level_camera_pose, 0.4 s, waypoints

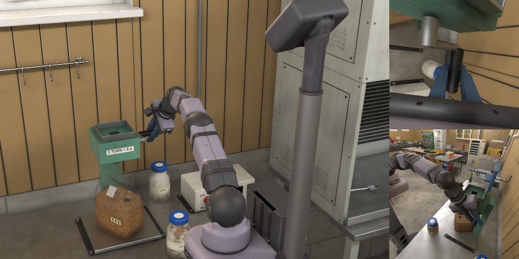R -169 838 1873, -40 78 48, -32 -61 73, 23. Camera 1185, 0 40 92, 100 -1 0
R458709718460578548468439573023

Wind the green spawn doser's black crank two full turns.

R460725712460578548469439573000
